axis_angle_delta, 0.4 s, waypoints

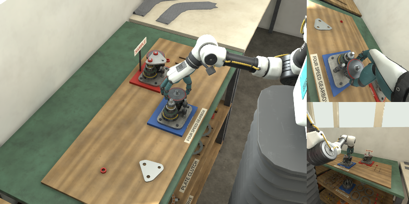R 413 -297 118, 1 0 -100, 90 44 1, 70, tips 15 4 124, 24 90 125, 6 90 126, -10 42 56, -22 41 51. Camera 295 714 1074, 15 -70 -70, -98 -21 1

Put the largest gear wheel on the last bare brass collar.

position: 0.0 0.1 0.0; rotation: 0.46 0.87 -0.18 0.1; gripper: 8.4; thumb: 0.0 -0.7 0.0; index: 0.0 0.8 0.0; middle: 0.0 0.8 0.0; ring: 0.0 0.0 0.3; little: 0.0 0.0 0.3
